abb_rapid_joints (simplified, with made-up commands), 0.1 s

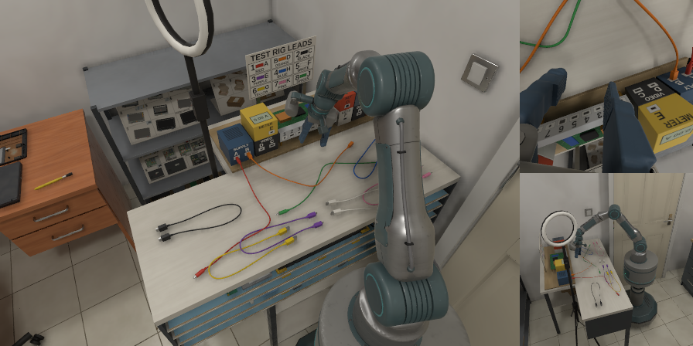R joints 19 31 97 21 43 -1, 631 -145 105, 26 17 -95, 51 81 29, 60. Torso joints 135. Base. Camera -101 351 873, 63 -27 -73, -45 -89 -6
MoveAbsJ [19.3,30.9,96.5,21.4,43.0,-0.7], v10, fine, tool0;
g_MoveTo 60.0;
Set_torso [134.6];
Set_base [0.0,0.0,0.0];

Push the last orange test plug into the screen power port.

MoveAbsJ [22.1,33.7,92.3,11.2,44.4,15.0], v500, fine, tool0;
